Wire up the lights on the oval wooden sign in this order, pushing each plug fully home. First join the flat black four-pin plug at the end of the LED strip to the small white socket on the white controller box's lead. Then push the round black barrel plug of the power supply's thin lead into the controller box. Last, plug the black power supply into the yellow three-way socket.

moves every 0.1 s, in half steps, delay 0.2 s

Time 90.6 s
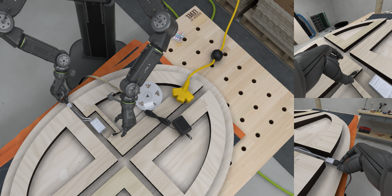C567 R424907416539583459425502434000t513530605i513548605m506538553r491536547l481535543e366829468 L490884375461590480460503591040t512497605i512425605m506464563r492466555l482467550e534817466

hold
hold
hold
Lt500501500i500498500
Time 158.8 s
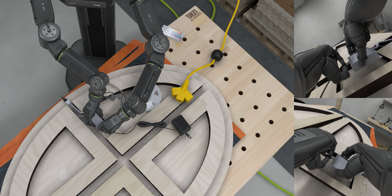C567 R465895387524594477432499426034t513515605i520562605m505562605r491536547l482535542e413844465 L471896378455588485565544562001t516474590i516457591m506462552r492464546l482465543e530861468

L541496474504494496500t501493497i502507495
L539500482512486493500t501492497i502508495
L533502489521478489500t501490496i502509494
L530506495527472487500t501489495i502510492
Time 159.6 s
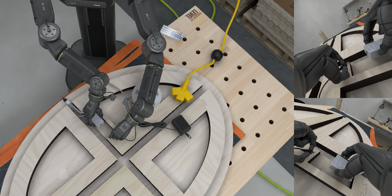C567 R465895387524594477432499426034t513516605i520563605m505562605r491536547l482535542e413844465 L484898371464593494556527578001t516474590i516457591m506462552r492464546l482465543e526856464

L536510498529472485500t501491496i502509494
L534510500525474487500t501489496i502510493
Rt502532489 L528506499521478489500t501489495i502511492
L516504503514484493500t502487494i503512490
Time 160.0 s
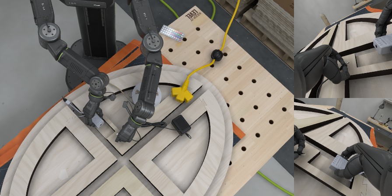C567 R465895387524594477432499426034t513516605i520563605m505562605r491536547l482535542e413844465 L490900370472596504543509590001t515474591i516457591m506462552r492464546l482465543e523851462

hold
L500498506t501490496i502511491
L500496506500500498500t501495499i502508495
Lt500497499i501506495
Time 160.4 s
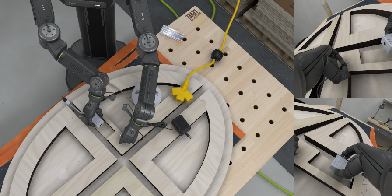C567 R465895387524594477432499426034t513516605i520562605m505562605r491536547l482535542e413844465 L494901370474596510535500594001t515473590i516457591m506462552r492464546l482465543e518849461

hold
hold
Lt501495499
hold
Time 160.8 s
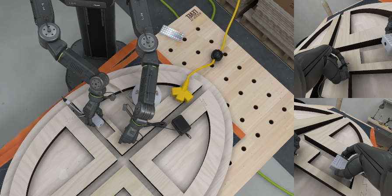C567 R465895387524594477432499426034t513516605i520562605m505562605r491536547l482535542e413844465 L494901369475596510535500594001t515474591i518457591m506462552r492464546l482465543e518849460

L498498506
L498500502
L498500500
L498500502
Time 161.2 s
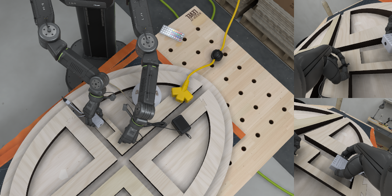C567 R465895387524594477432499426034t513516605i520562605m505562605r491536547l482535542e413844465 L494901369475596510535500594002t514474591i518457591m506462552r492464546l482465543e518849460

Lt503493497i500508495
Lt503494498i499506496
hold
hold
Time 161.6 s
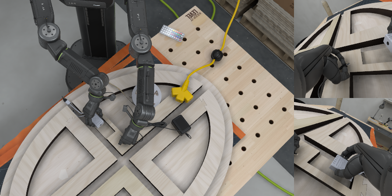C567 R464895387524594477432499427034t513516605i520562605m505562605r491536547l482535542e413844465 L494901368475596510535499594002t514474591i518457591m506462552r492464546l482465543e511849459

hold
hold
Lt501496498i500504497
Lt500499499i500501499
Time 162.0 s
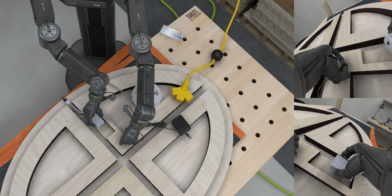C567 R465895387524594477432499426034t513516605i520562605m505562605r491536547l482535542e413844465 L494901368475596510535500594002t516474591i517457591m506462552r492464546l482465543e510849459

Lt500501500i500499500
Lt500502500i500499500
Lt500503500i500498500
Lt500503500i500497500
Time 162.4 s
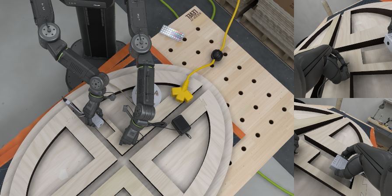C567 R465895387524594477432499427034t513516605i520562605m505562605r491536547l482535542e413844465 L494901368475596510535500594003t516475591i517456591m506462552r492464546l482465543e510849459

Lt499505500i499491500m500501503r500501502l500500501
Lt499501500i499491501m500501505r500501503l500501502
Rt501532489 Lt499498500m500500506r500502506l501502505
Li499497500m500500505r500500504l501501503
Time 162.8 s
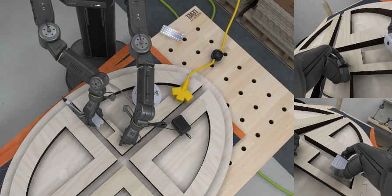C567 R465895387524594477432499426034t513516605i520562605m505562605r491536547l482535542e413844465 L494901368475596510535500594010t515480591i516450591m506463554r492464547l481465543e510849459

Li499499500m500500505r500500502
Lr500500502l500500501
Lt500499499
Lm500500501l500500501
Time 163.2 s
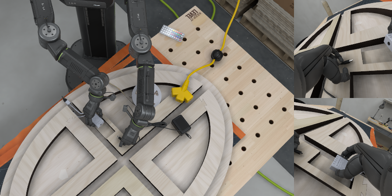C567 R465895387524594477432499426034t511516604i520562605m505562605r491536547l482535542e413844465 L494901368475596510535500594010t515477591i515445592m506464561r492465552l482467547e510849459

Lr500500502l500500501
Ll500500501
Rt504532489 Ll500500501
Lr500501501l500500501
L496496508498500498500
